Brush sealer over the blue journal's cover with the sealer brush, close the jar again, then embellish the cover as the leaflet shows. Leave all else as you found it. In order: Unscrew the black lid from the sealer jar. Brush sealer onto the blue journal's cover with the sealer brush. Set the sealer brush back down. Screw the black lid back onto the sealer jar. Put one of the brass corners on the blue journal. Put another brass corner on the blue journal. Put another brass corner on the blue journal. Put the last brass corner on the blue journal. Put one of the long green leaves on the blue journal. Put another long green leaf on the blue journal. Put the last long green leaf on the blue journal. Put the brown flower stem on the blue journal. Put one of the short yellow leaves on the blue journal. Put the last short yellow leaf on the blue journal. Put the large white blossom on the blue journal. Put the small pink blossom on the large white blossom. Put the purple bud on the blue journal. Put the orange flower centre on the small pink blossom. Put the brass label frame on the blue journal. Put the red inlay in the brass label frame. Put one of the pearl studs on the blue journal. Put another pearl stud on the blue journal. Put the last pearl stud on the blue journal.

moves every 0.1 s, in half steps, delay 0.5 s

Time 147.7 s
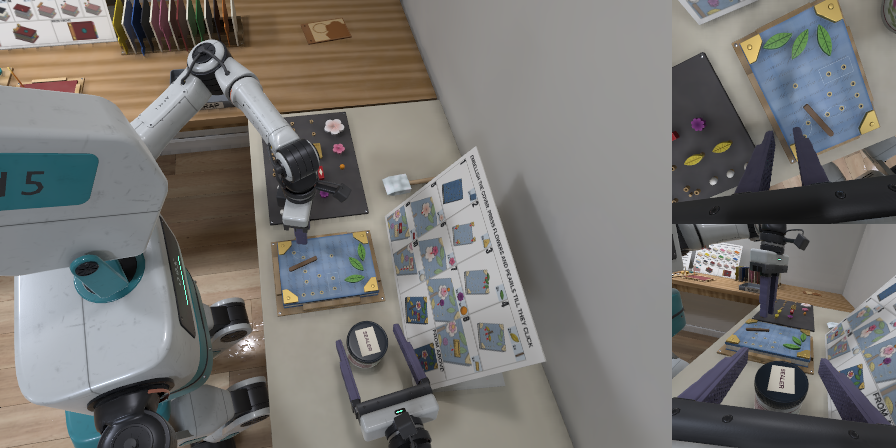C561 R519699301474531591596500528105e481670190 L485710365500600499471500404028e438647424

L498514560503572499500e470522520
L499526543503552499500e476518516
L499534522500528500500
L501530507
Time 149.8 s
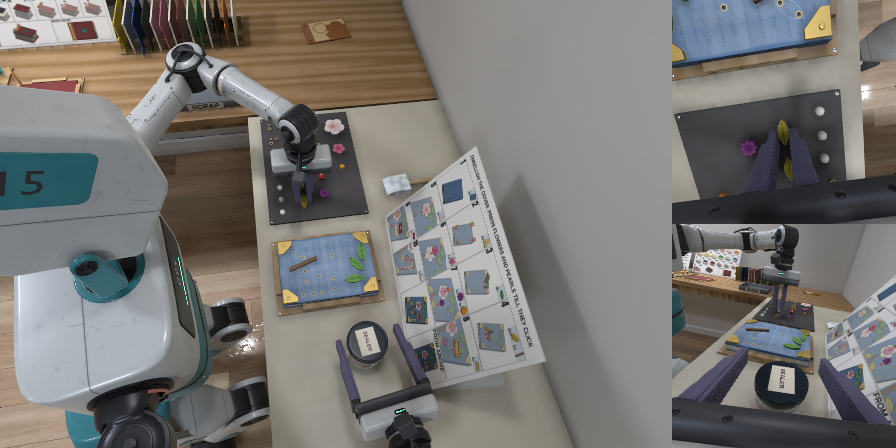C561 R519699301474531591596500528105e481670190 L484720392500600500401500484016e422657435

L494492397500432500500
L494500388499424502500e558468456
L493502390497424501500
L495502406498436499500
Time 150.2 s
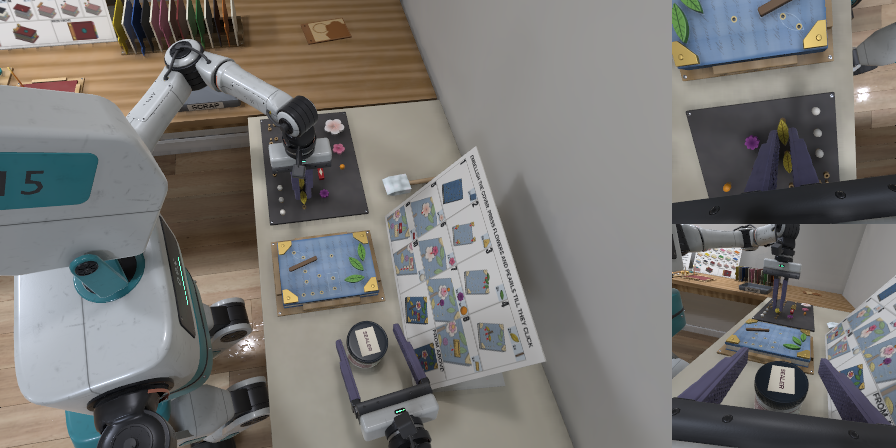C561 R519699301474531591596500528105e481670190 L484711387500600500404500472016e426653433

L495506426498448499500
L498520454498468499500
L499528478498486499500
L499520493498494499500
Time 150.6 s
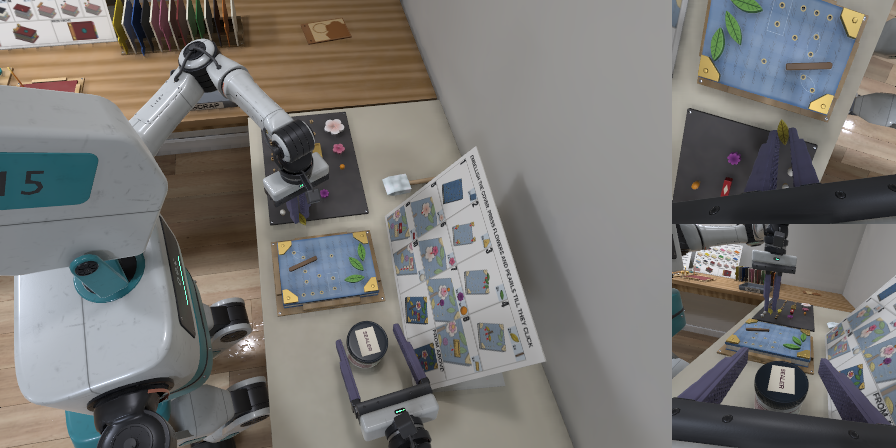C561 R519699301474531591596500528105e481670190 L482710364499600501432500427016e438647424

hold
hold
L501500503
L501502503
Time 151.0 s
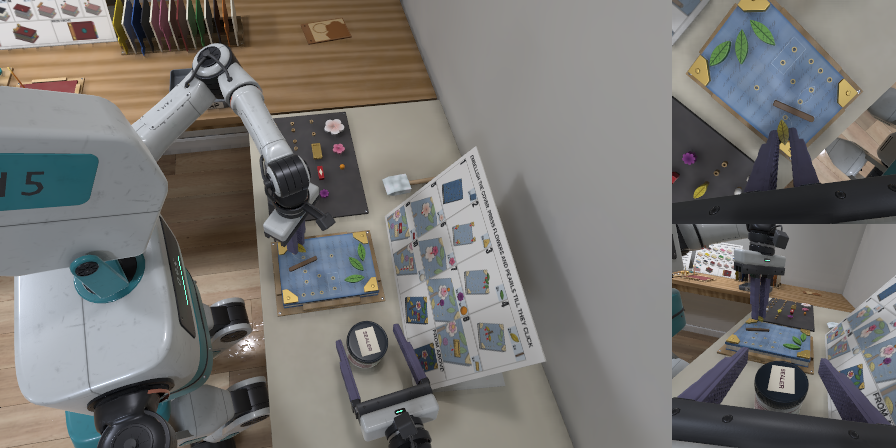C561 R519699301474531591596500528105e481670190 L481713353500600500453500412016e444646418

L500506500
L500512500
L499514502
L499512502
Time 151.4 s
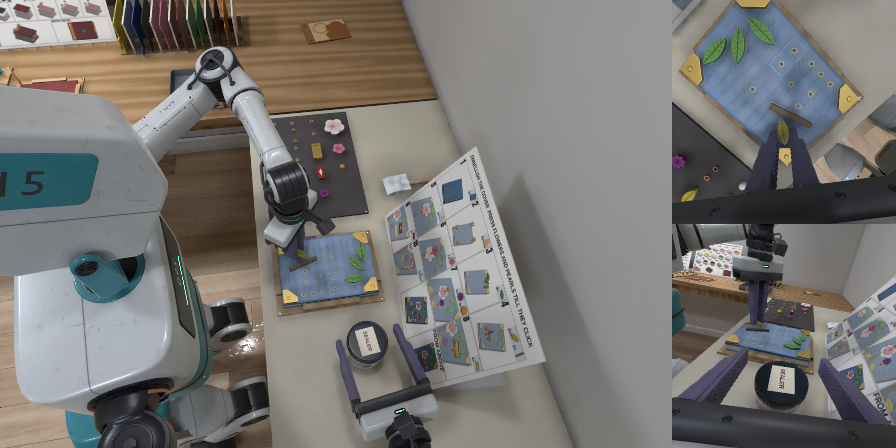C561 R519699301474531591596500528105e481670190 L481714352500600500454500411016e444646418

hold
hold
L500500500
hold
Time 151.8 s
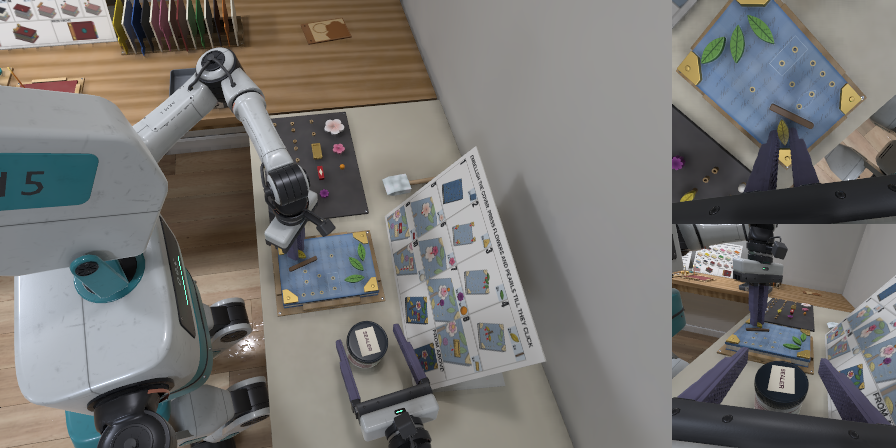C561 R519699301474531591596500528105e481670190 L481716353500600500454500411016e444647418

hold
hold
L500500500500500500515
L500500500500500500507
hold
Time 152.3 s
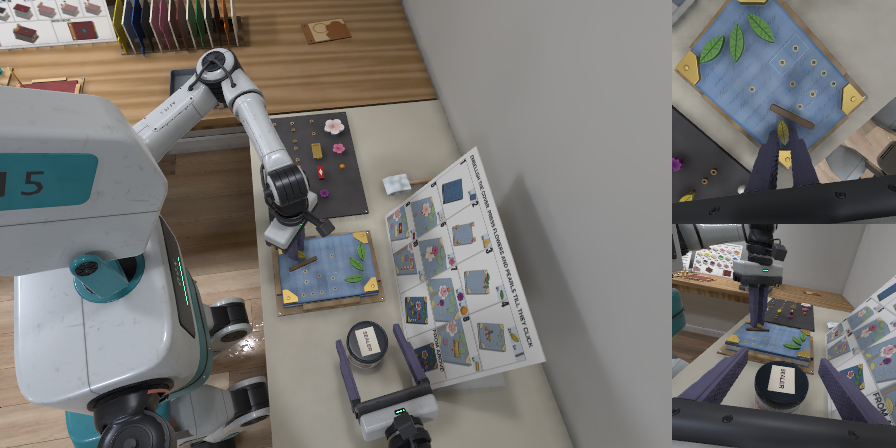C561 R519699301474531591596500528105e481670190 L481717353500600500454500411016e444647418

hold
hold
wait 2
L500484500
L500466504500502500506
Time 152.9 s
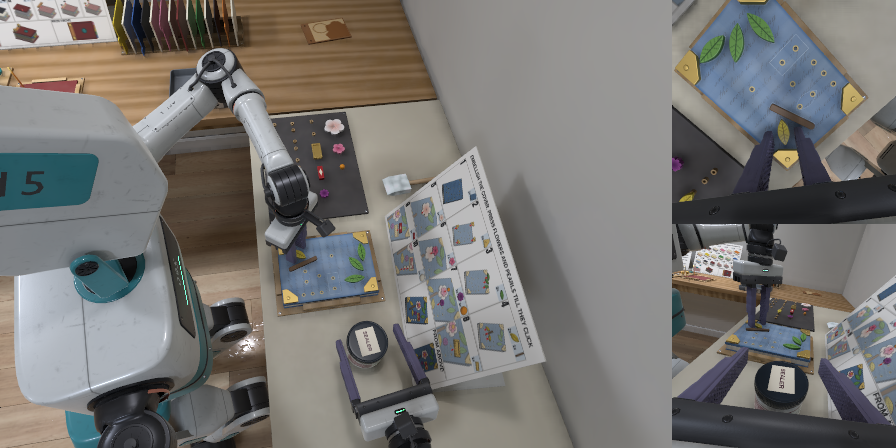C561 R519699301474531591596500528105e481670190 L481717353500600500454500411026e444647418

L501466529502514501500
L501476559500530500500
L500488585500544500500
L501496603500554500500
L502500610500558500500
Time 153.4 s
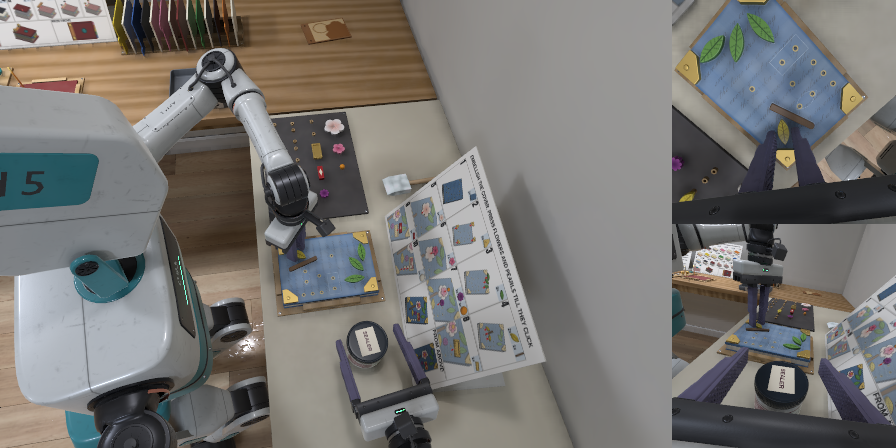C561 R519699301474531591596500528105e481670190 L481714353500600500453500411023e444646418

L502502612502558501500
L501500609502558501500e443514532
L501500607502558501500
L501508592503550499500
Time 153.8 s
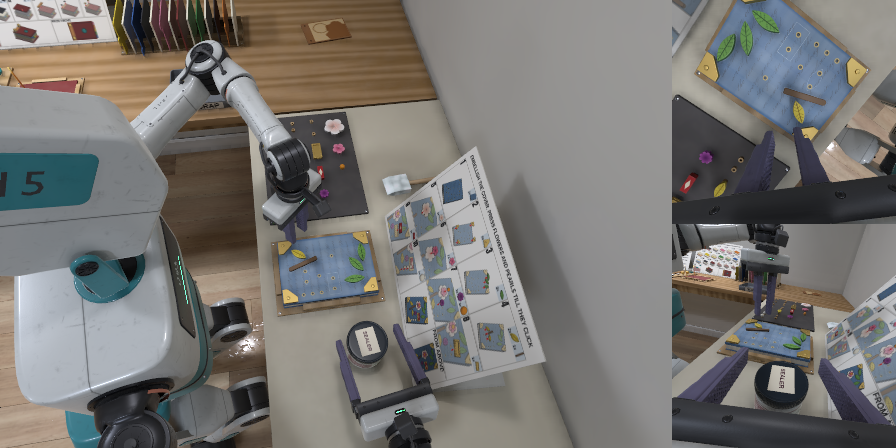C561 R519699301474531591596500528105e481670190 L481710367500600500432500426029e433649428

L501522572500538500500
L502530546500524500500
L500534520503510499500
L500524504503504499500
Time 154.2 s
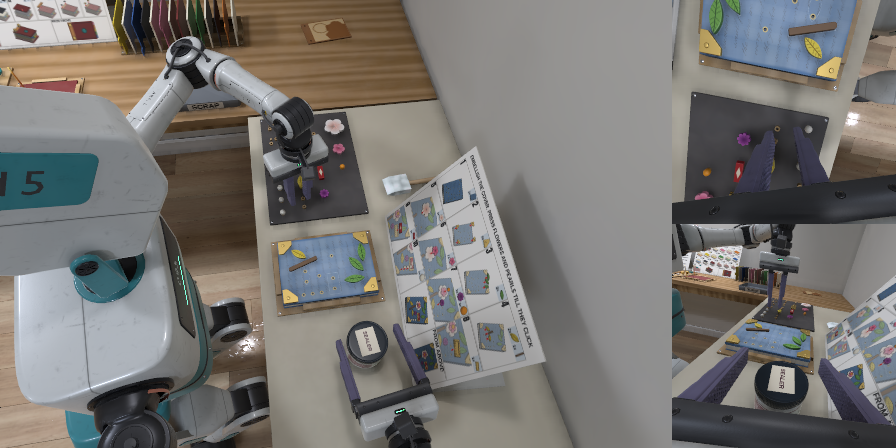C561 R519699301474531591596500528105e481670190 L482710391500600499408500462029e420653436

hold
hold
hold
L498508499500496500500
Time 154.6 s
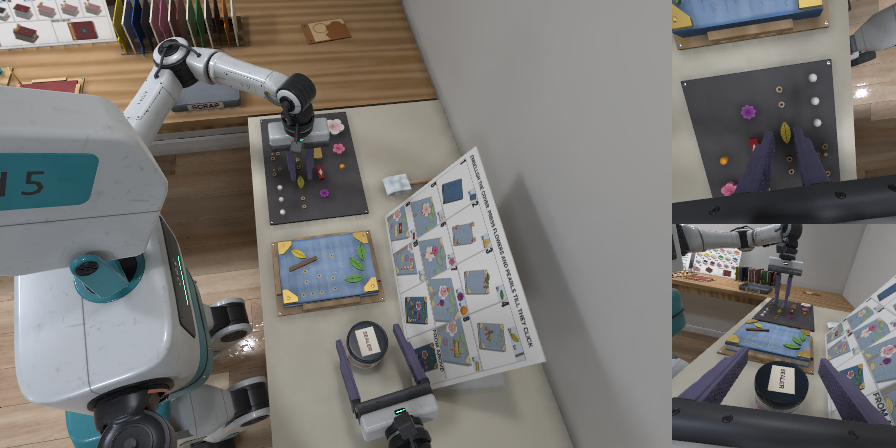C561 R519699301474531591596500528105e481670190 L482715405500600499401500486029e415657438

L496516498500492500500
L496518500
L498514499500498500482
L500508500
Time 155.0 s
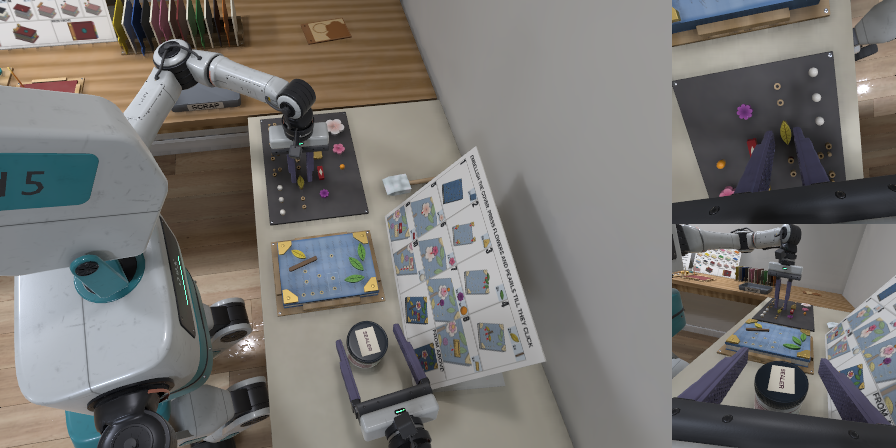C561 R519699301474531591596500528105e481670190 L482717405500600500401500487029e415658438

hold
hold
hold
hold
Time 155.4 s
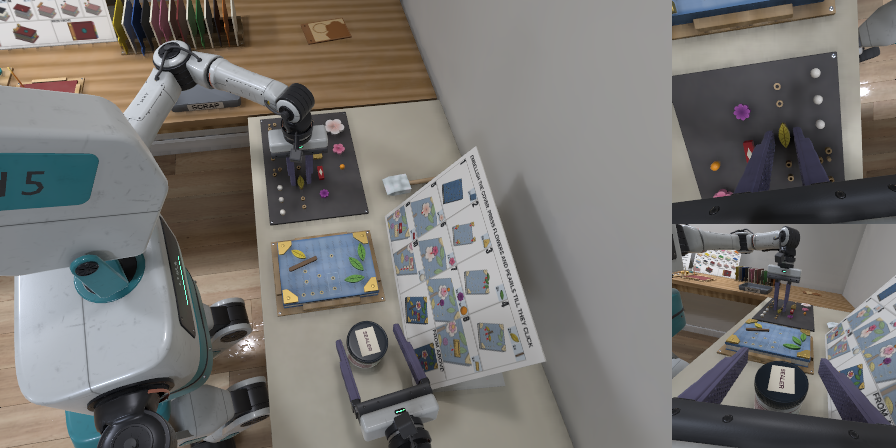C561 R519699301474531591596500528105e481670190 L482720405500600500401500483029e415659438

L500498500500500500494
L501478498
L501458494
L501450477
L505456452e528470486
L508474421
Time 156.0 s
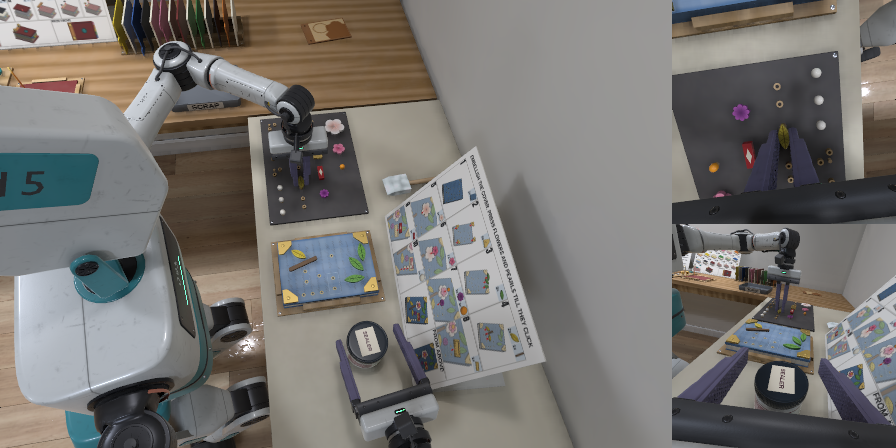C561 R519699301474531591596500528105e481670190 L482720405500600500401500483016e415659438

L510492397
L510500387
L511500385
L511500385
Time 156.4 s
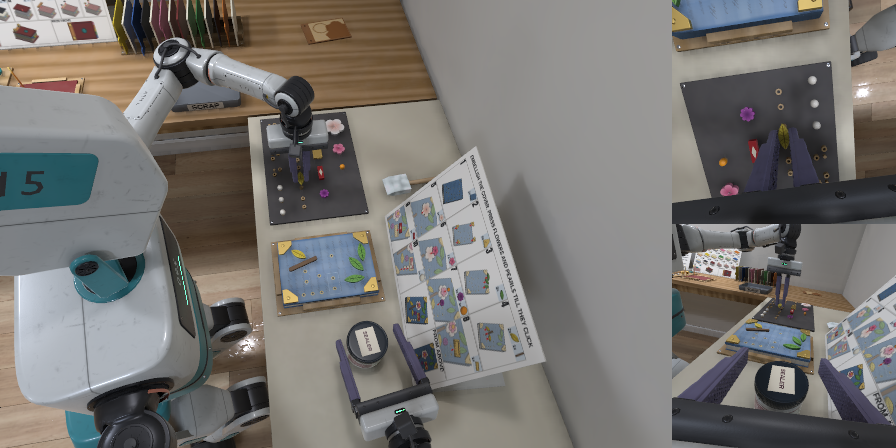C561 R519699301474531591596500528105e481670190 L482710397500600500401500483016e418655437

L511500385
L510500387e569482436
L511502389498502499500e563478431
L511504400e555488434
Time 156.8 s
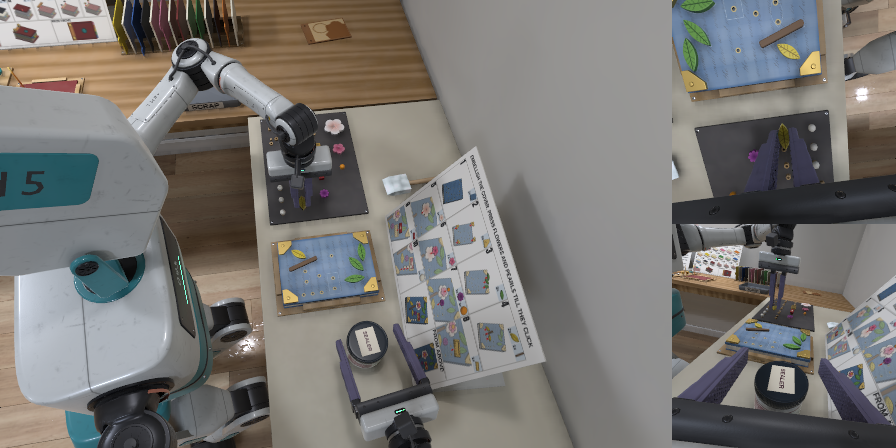C561 R519699301474531591596500528105e481670190 L485710373500600501401500483016e432651429

L507508418
L505518448
L503528477
L501520494
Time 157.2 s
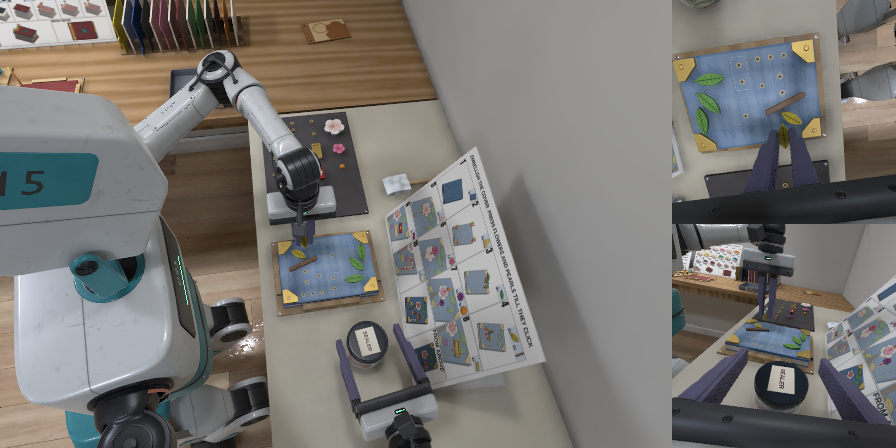C561 R519699301474531591596500528105e481670190 L486710351500600501401500484016e448647415

hold
L500500500
hold
hold
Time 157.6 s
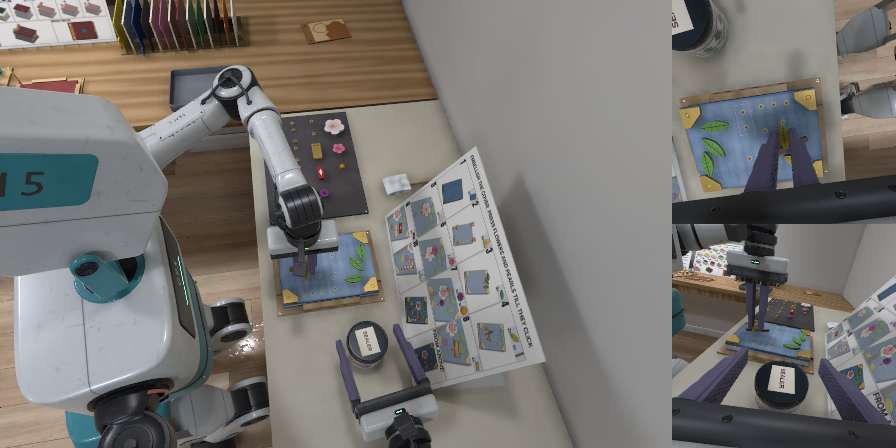C561 R519699301474531591596500528105e481670190 L488714339500600500401500484016e455648406

L500506500
L500510500
L500512500
L499512502
hold
L500504500
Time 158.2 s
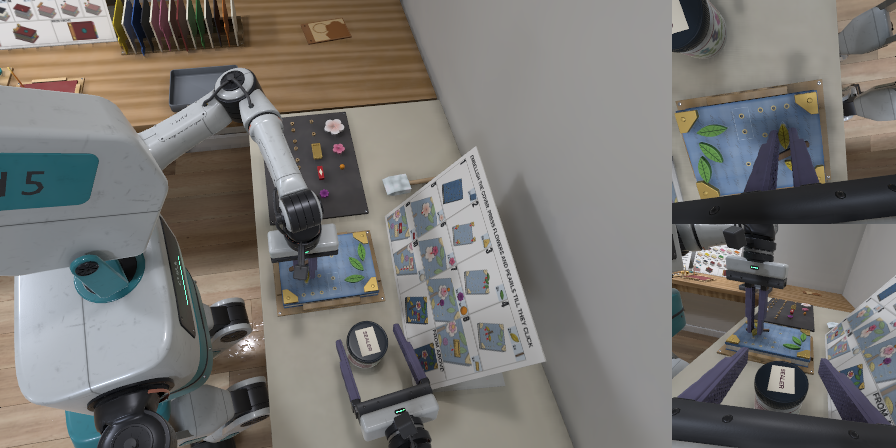C561 R519699301474531591596500528105e481670190 L488715338500600500401500484016e455649406

hold
hold
L500500500
hold
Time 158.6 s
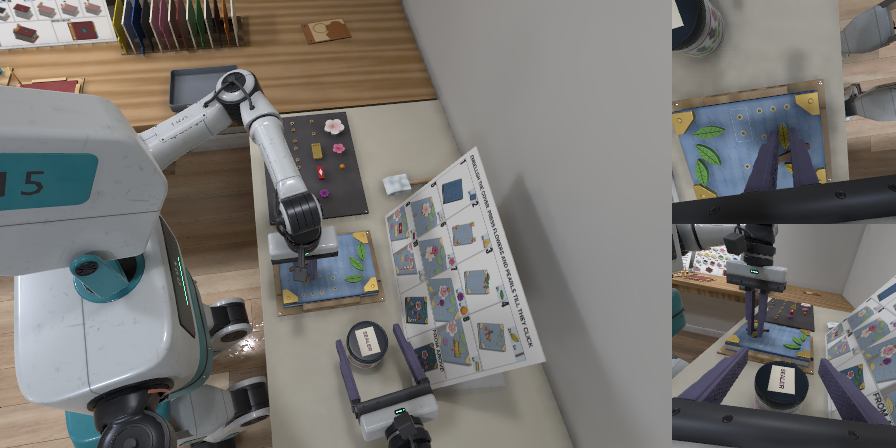C561 R519699301474531591596500528105e481670190 L487717338500600500401500484016e455650406

hold
hold
L500500500500500500514
L500500500500500500506
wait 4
L500492500
L501472503
L504460521500496500540
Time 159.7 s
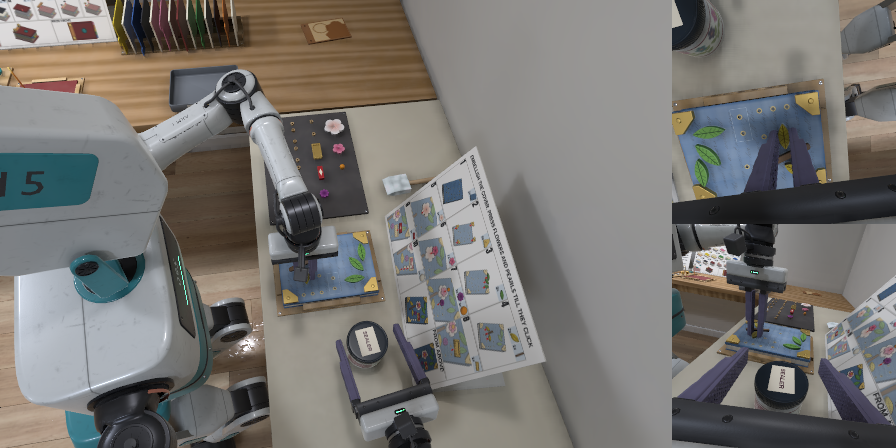C561 R519699301474531591596500528105e481670190 L487717338500600500401500484022e455650406

L509470559500486500540
L512486592499478502540
L514496613499474502540
L516500618502472501531
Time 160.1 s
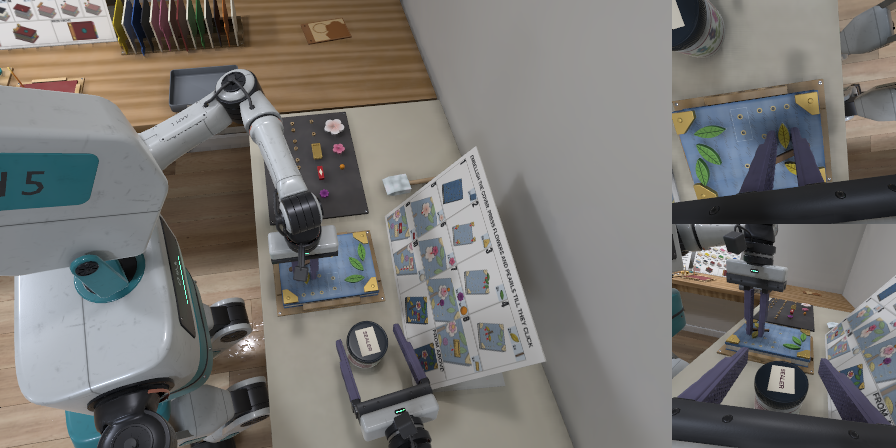C561 R519699301474531591596500528105e481670190 L488714339500600500401500484022e455649406

L517500621502470501500
L517500621502472501500
L517500623503472499500e448504539
L516500620503470499500e453504532
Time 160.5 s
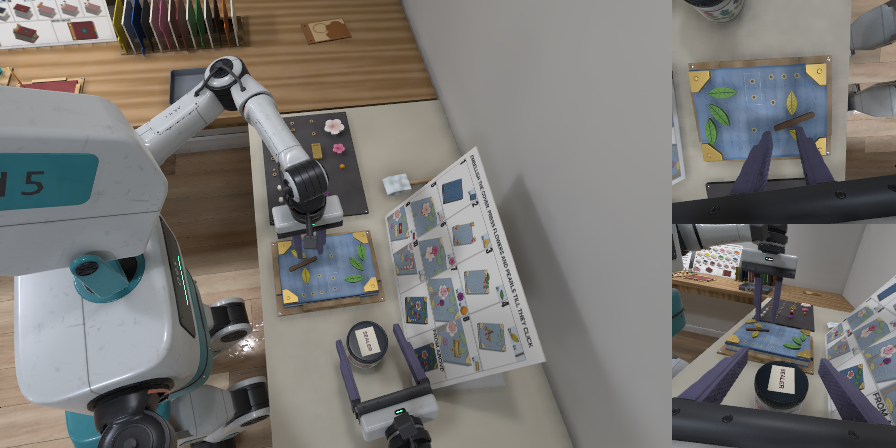C561 R519699301474531591596500528105e481670190 L490710357500600499405499470057e446649417

L516498618500472500500e461504525
L516502620500472500500
L517500621503472499500
L517500621503472499500
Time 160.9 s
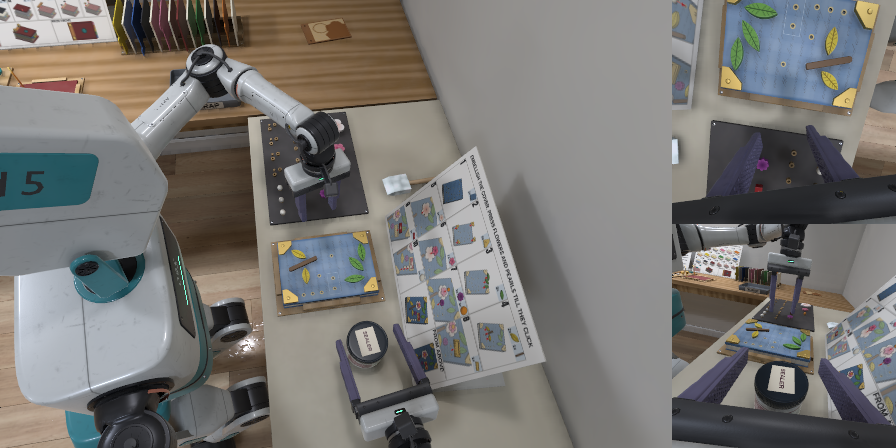C561 R519699301474531591596500528105e481670190 L494710383499600500414499450066e434651428

L517500621502472501500
L517500621502470501500
L518500619503470499500
L516504614503474499500
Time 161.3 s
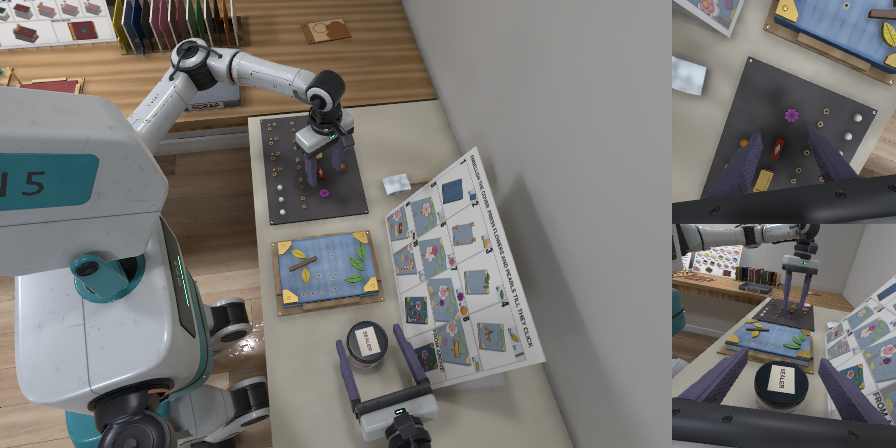C561 R519699301474531591596500528105e481670190 L498710413500600499428499430066e427653432

L515512600503478499500
L512522577503482499500
L510532543503490499500
L506534516503496499500
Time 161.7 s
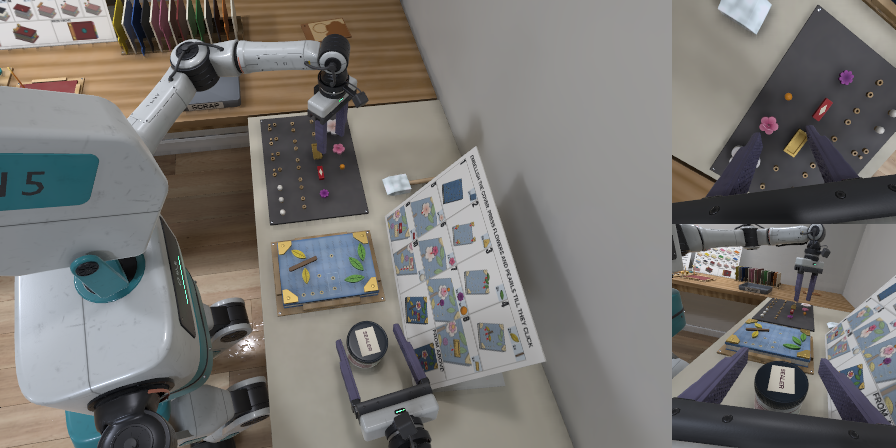C561 R519699301474531591596500528105e481670190 L502710439499600499446499416066e428654432

L503520503
hold
hold
hold
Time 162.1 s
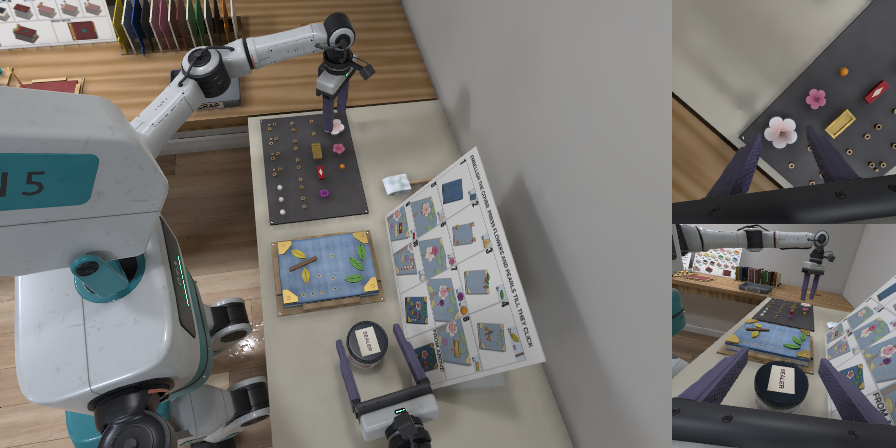C561 R519699301474531591596500528105e481670190 L503714453499600499455499411066e433656429

hold
L498508499500502500500
L496516498500504500500
L496518498
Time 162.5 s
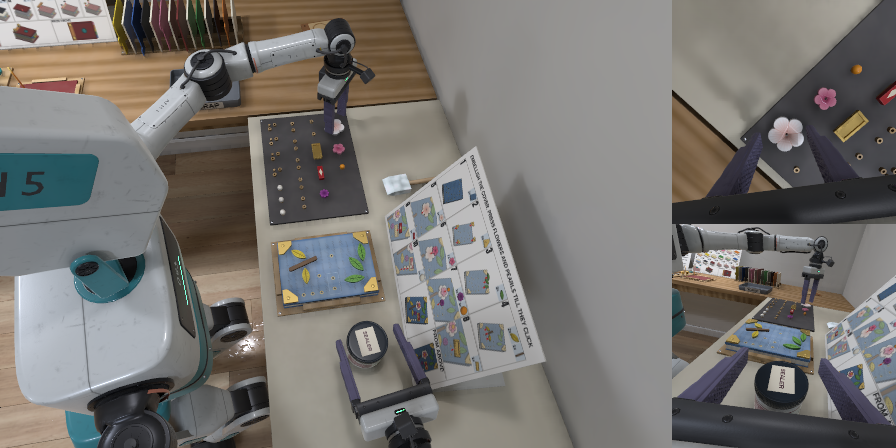C561 R519699301474531591596500528105e481670190 L504717454500600500456500410066e433657430

L498514499500502500482
L500508500
hold
hold
hold
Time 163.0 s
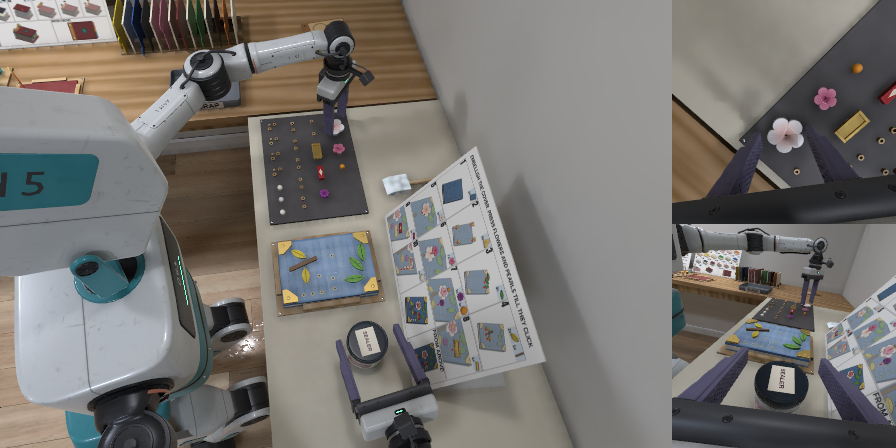C561 R519699301474531591596500528105e481670190 L503719453500600500454500411066e432658430

hold
L500496500
L501476498500500500493
L501454494500500500504
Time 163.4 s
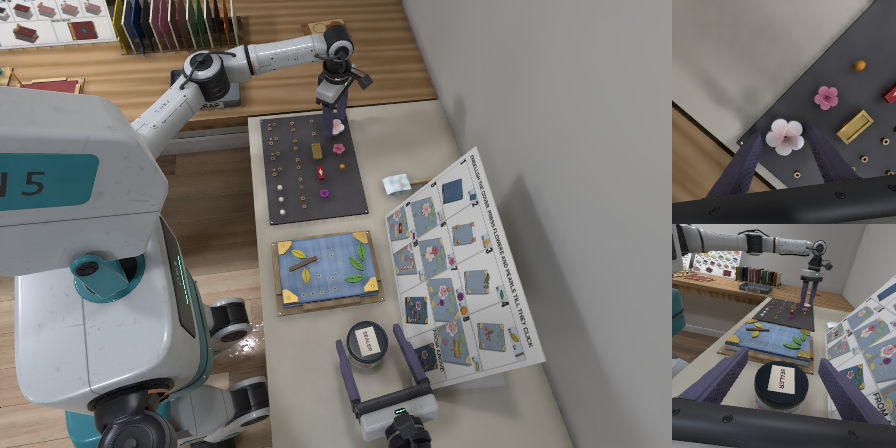C561 R519699301474531591596500528105e481670190 L503720453500600500453500412054e432659431

L501450468
L500458439
L499476408e482480507
L499492386
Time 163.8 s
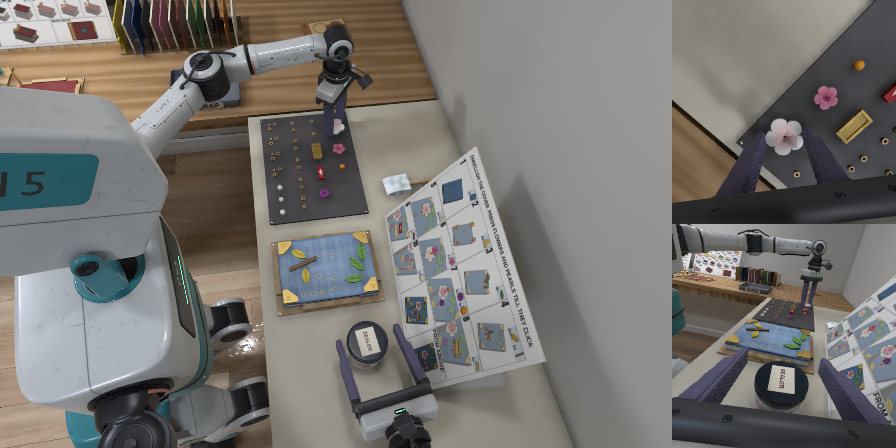C561 R519699301474531591596500528105e481670190 L503717453500600500454500411053e432658430

L499500377
L499500376497498501500
L499500376
L500500374
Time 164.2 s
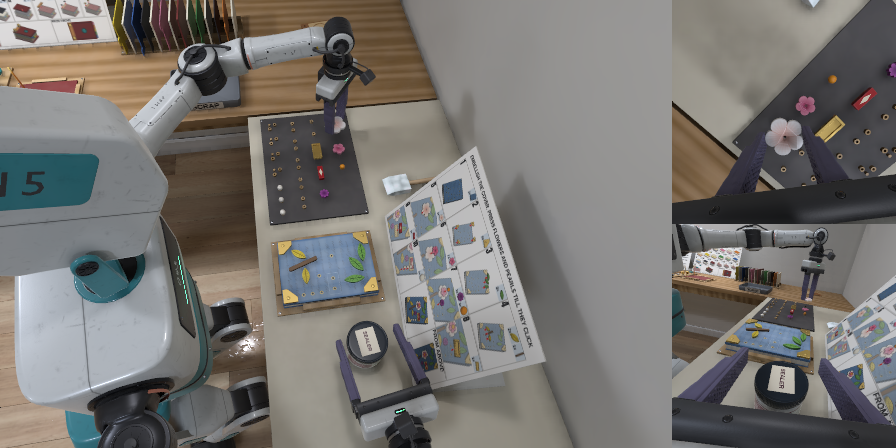C561 R519699301474531591596500528105e481670190 L503710441500600501453501411053e429653431

L500502374
L499502376
L499500377
L499500377e543484462
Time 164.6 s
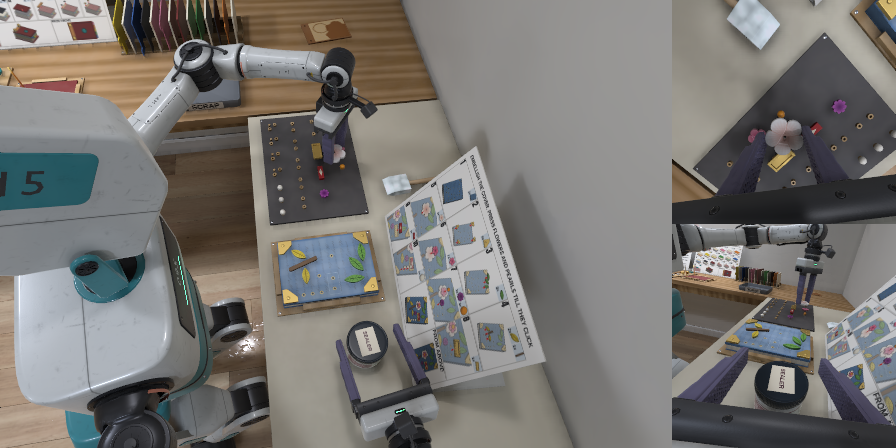C561 R519699301473531591596500528105e481670190 L503709411500600501454501411053e430652430

L501500376
L501500378
L498502388498498499500
L499506406
